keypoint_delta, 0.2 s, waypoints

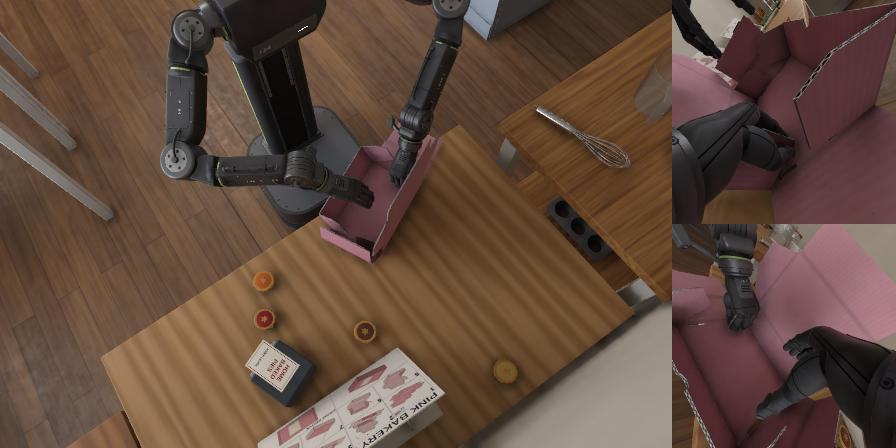R -62 1208 556, 11 99 -1, 99 -11 -10, 80, tips 13 -7 104, 18 85 105, 3 86 105, -10 86 102, -23 85 87. L 68 1328 657, 8 99 -13, 50 7 87, 0, tips 13 -33 103, 16 -44 104, 3 -41 103, -10 -42 100, -23 -44 91. Base. Camera 2122, -8 93 37, 100 9 0

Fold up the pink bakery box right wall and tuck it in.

R515551506496500503504499494t500500500i500500500m500500500r500499500l500501500 L499513501500499504500500504t505465477i500521489m501506496r500499500l499500500 B500500500
